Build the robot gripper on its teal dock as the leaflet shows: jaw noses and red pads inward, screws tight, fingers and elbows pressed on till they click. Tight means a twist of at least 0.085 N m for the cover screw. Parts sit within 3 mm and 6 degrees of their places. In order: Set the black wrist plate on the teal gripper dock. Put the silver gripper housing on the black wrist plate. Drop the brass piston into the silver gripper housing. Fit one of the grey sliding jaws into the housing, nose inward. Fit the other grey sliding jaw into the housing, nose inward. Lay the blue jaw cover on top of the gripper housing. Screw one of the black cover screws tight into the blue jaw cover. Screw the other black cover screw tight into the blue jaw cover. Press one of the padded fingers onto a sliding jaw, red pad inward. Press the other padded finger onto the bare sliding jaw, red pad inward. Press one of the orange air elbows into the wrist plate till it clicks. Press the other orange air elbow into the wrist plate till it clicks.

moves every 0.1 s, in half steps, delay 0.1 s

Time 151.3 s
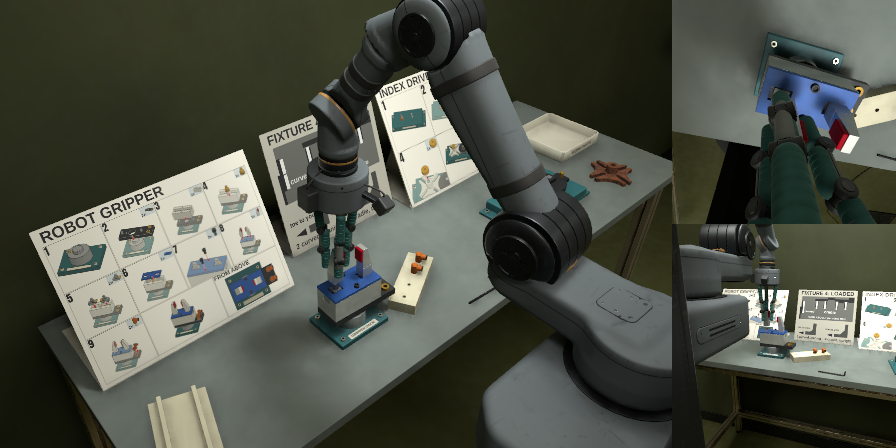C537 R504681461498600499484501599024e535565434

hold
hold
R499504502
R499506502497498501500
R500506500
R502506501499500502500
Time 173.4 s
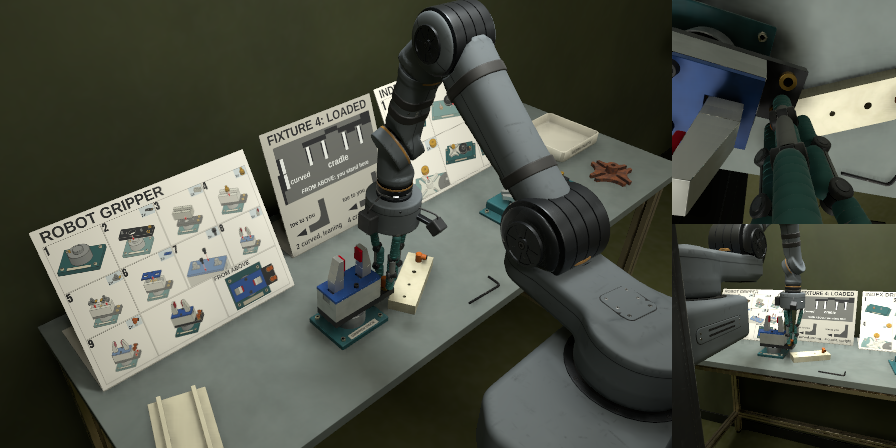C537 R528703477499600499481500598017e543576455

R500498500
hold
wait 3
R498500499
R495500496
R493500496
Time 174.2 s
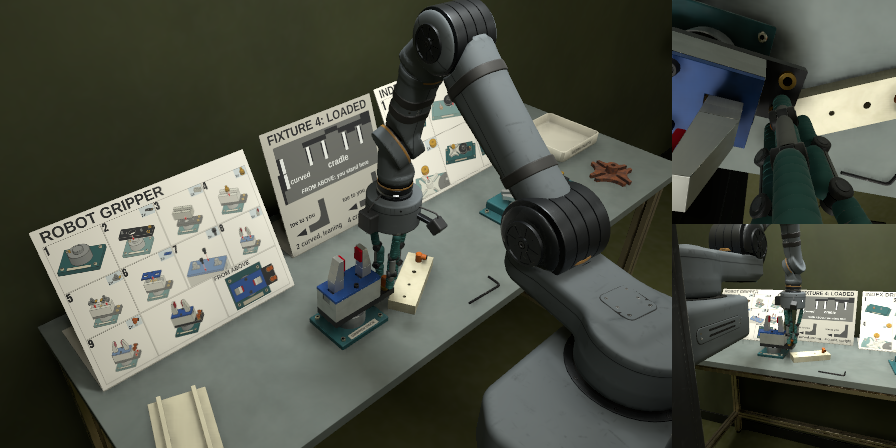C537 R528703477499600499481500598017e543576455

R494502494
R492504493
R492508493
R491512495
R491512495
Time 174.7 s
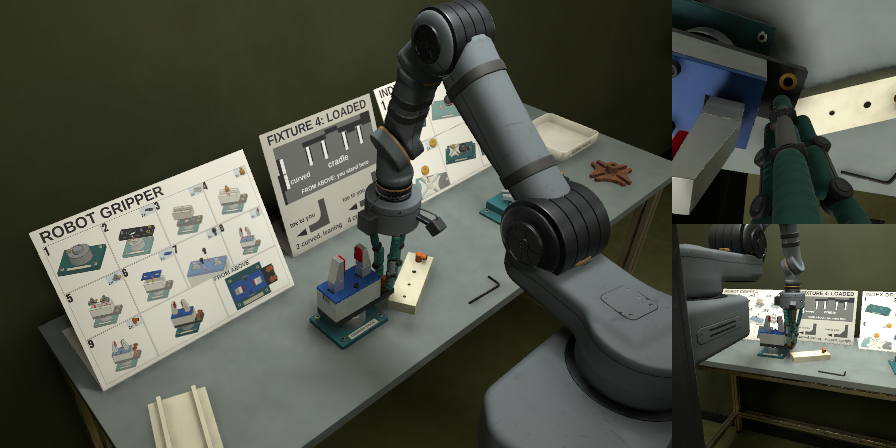C537 R528703477499600500481500598017e542576455

R491516495
R491520495
R491522495
R490524493
hold
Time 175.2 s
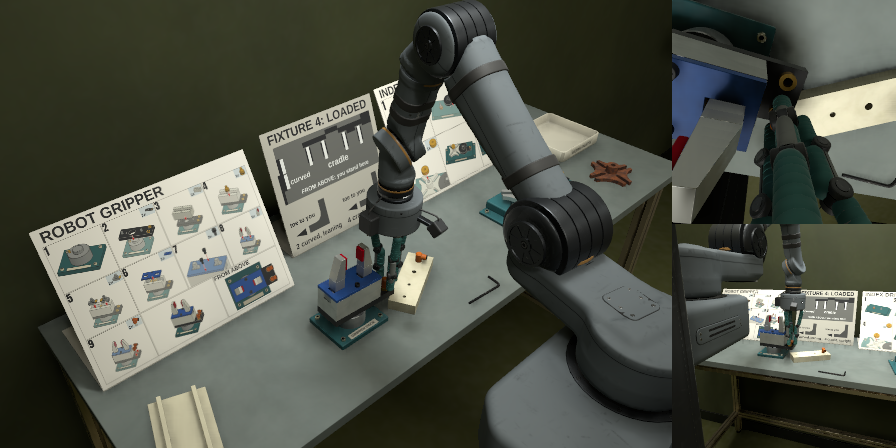C537 R529704477498600500482500598017e542578456

R486516491
R486512491
R488508492
R490504493
R489502494
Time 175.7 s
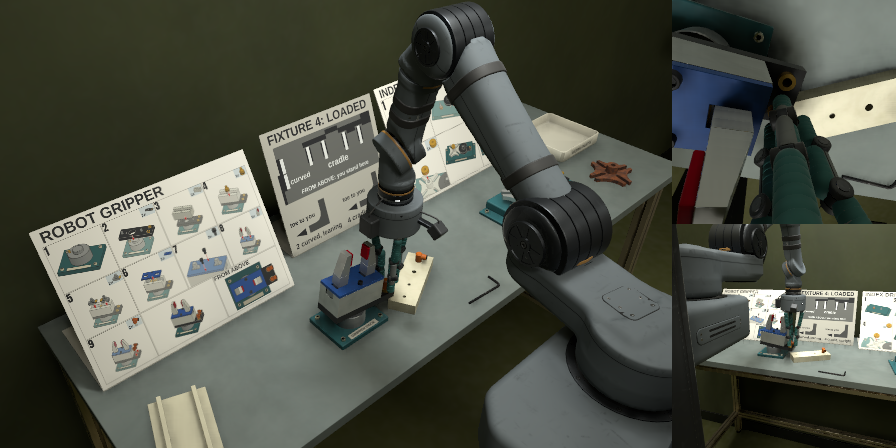C537 R529705477499600500482500598017e542578456

R491500495
R493496496
R495494496
R496498499
R498496499
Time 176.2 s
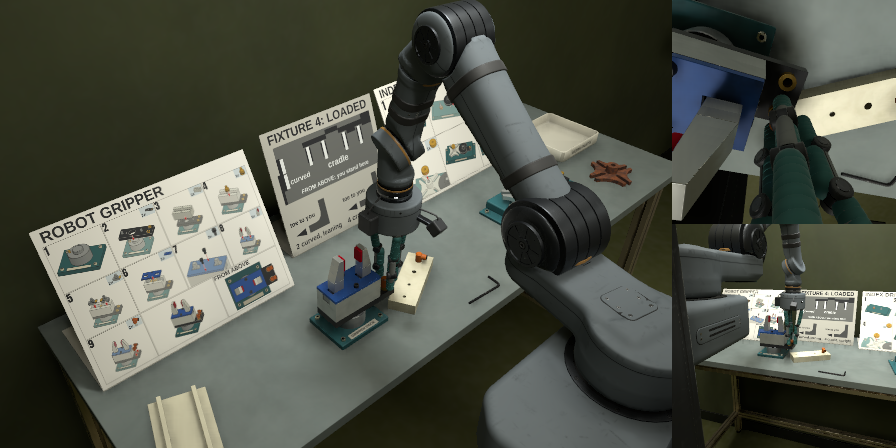C537 R528703477499600499481500598017e543577455

R498494499
hold
R500494500
hold
hold
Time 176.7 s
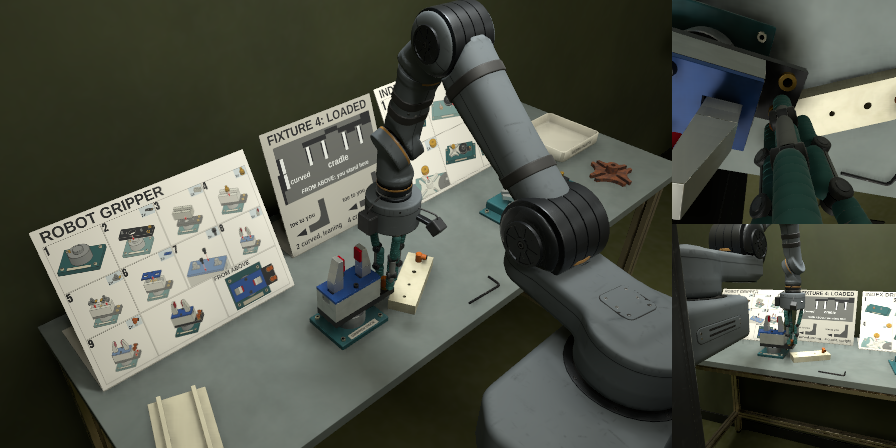C537 R528703477499600499481501598017e543576455

hold
R500496500
hold
hold
R500500500500500500500
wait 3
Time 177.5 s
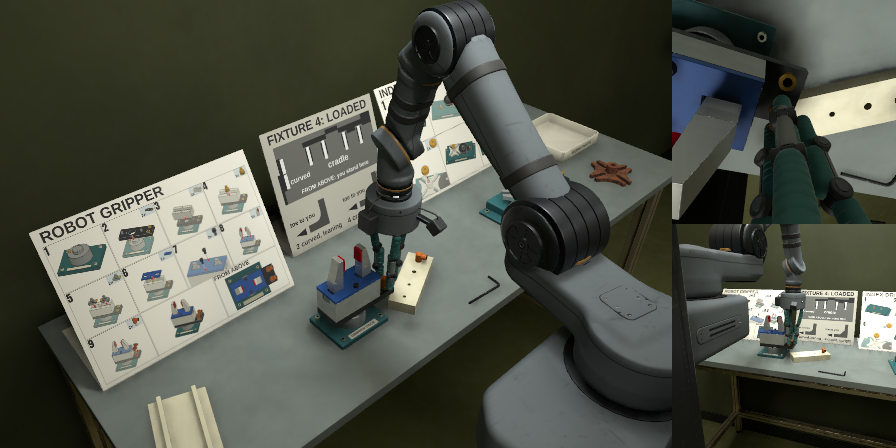C537 R528703477499600499481501598017e543576455

R500500500
hold
hold
hold
R500500500
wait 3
R500500500500500500510
R500500500500500500505
hold
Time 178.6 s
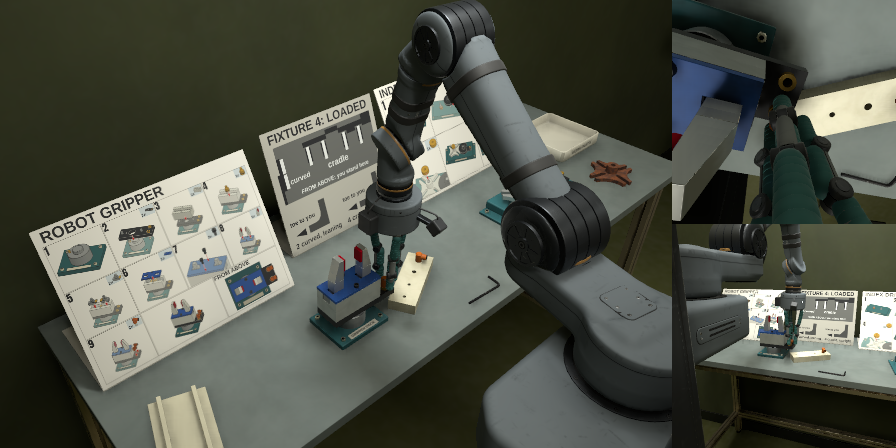C537 R528703477499600499481501598019e543577456

hold
R500496500
R502474501
R506450506500502500508
R524452531500522500500
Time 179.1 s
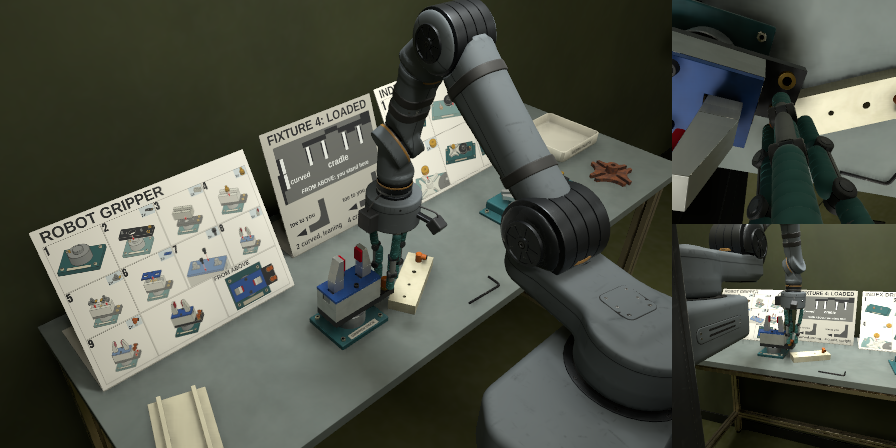C537 R528699477499600499481501598022e545573453

R543472557500546500518
R551500571498568499500
R549520570499584497517
R548526567501588498500
R547526563501586498511
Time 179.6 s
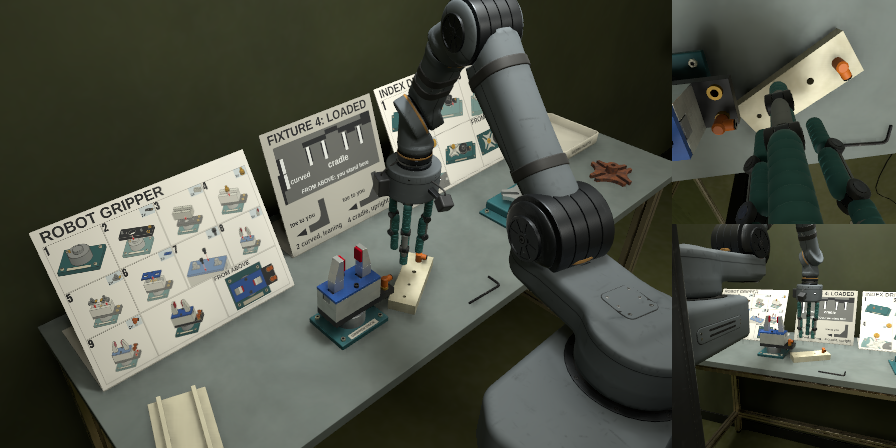C537 R539696491499600499530501595044e553575459

R541522555503566499500
R532518544503544499500
R517510524502522501500
R506502508
hold
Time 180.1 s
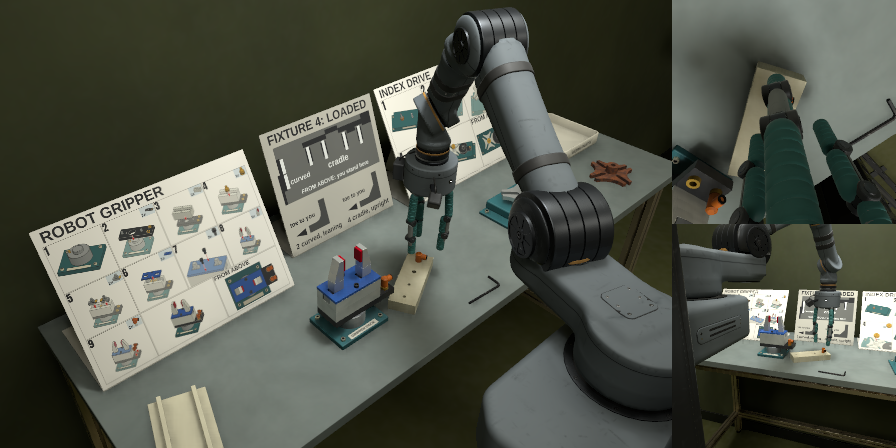C537 R548702505499600499575501566055e559583468

hold
R498508499501500498489
R499518502501500498478
R499520502
R500520500500500500483
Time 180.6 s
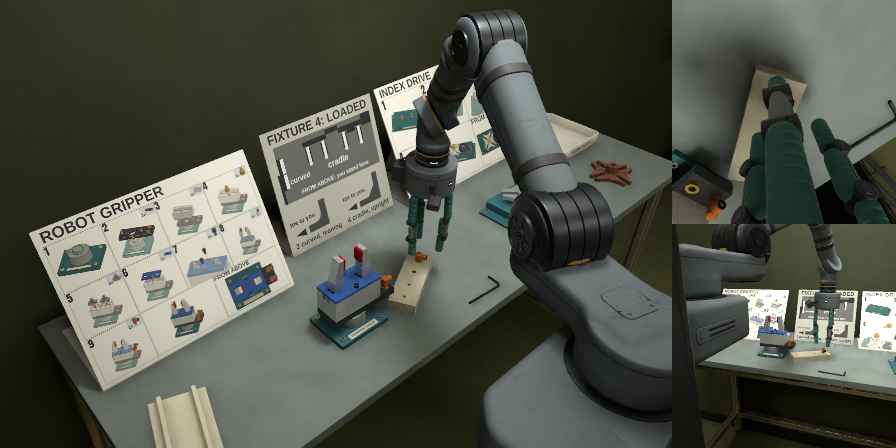C537 R548704505500600500575500566044e558585469

R500524500
R500528500
R500528500
R500524500
R502514501
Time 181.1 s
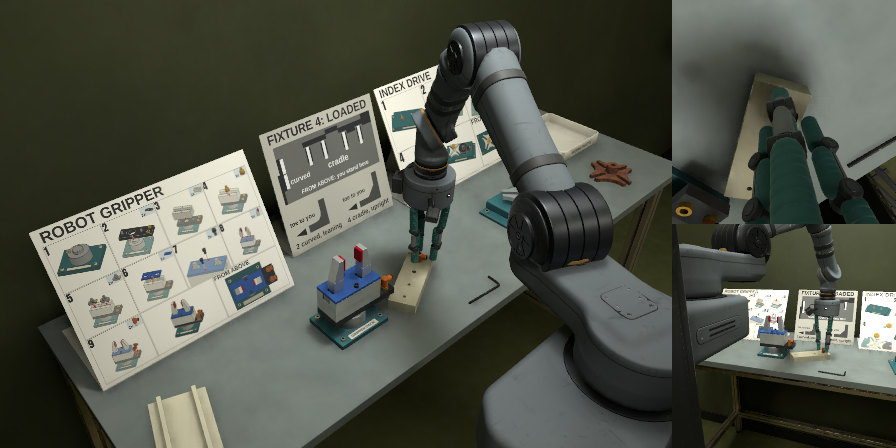C537 R548710505500600500575500566031e557589471

hold
hold
R500500500500500500486
hold
hold
